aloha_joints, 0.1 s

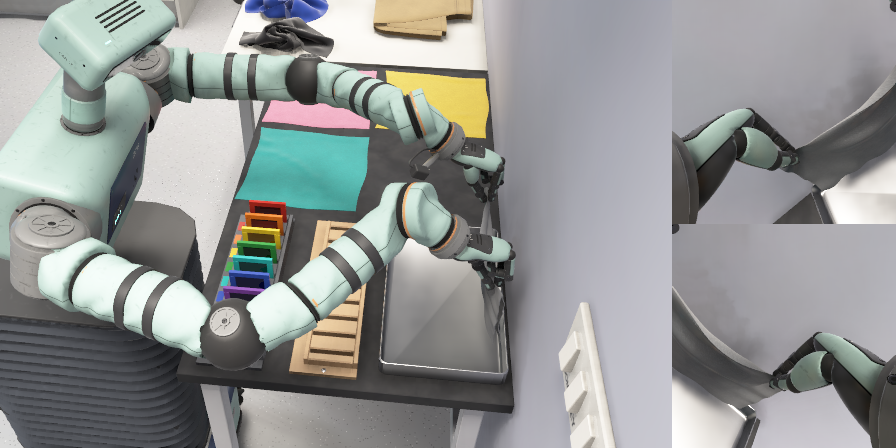R joints 95 45 -53 72 68 -81 70, 758 -149 173, 26 0 -97, 97 0 26, 0, tips 12 31 106, 14 42 105, 6 38 53. L joints 100 30 -54 63 63 -85 77, 757 46 174, 26 0 -97, -97 0 -26, 0, tips 12 -30 106, 14 -42 105, 6 -38 53. Torso joints 137. Base. Camera 595 -868 973, -8 71 -70, 99 11 0
[1.745, 0.529, -0.940, 1.095, 1.102, -1.486, 1.350, 0.00, 0.012, -0.030, 0.106, 0.014, -0.042, 0.105, 0.006, -0.038, 0.053, 1.651, 0.787, -0.919, 1.258, 1.189, -1.414, 1.228, 0.00, 0.012, 0.031, 0.106, 0.014, 0.042, 0.105, 0.006, 0.038, 0.053, 0.137, 0.000, 0.000, 0.000]

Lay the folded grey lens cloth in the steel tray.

[1.721, 0.521, -0.949, 1.081, 1.070, -1.445, 1.341, 0.00, 0.013, -0.045, 0.101, 0.016, -0.030, 0.100, 0.006, -0.038, 0.053, 1.626, 0.772, -0.927, 1.249, 1.152, -1.379, 1.227, 0.00, 0.014, 0.048, 0.100, 0.016, 0.030, 0.100, 0.006, 0.038, 0.053, 0.137, 0.000, 0.000, 0.000]
